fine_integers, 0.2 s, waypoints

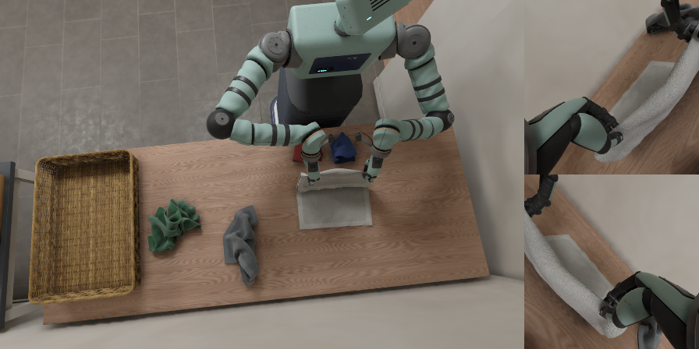R 472 -117 138, 1 0 -100, 100 2 1, 1, tips 14 33 103, 18 48 105, 4 47 104. L 478 86 137, -1 0 -100, -99 12 1, 2, tips 14 -34 103, 18 -48 105, 3 -49 104. Base. Camera 659 -306 1186, -20 1 -98, 9 100 -1
47171,-11699,13760,21934,22440,62,118,1410,3345,10315,1798,4791,10501,366,4655,10419,47772,8637,13684,20859,-23461,-81,186,1373,-3404,10271,1795,-4847,10462,310,-4853,10378,0,0,0

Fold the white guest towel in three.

48840,-11805,13816,22023,22526,-171,0,1468,4567,9801,1717,3827,10129,379,4327,10263,49651,8591,13709,20774,-23368,-314,0,1464,-4496,9823,1681,-3989,10179,330,-4587,10259,8,2,1
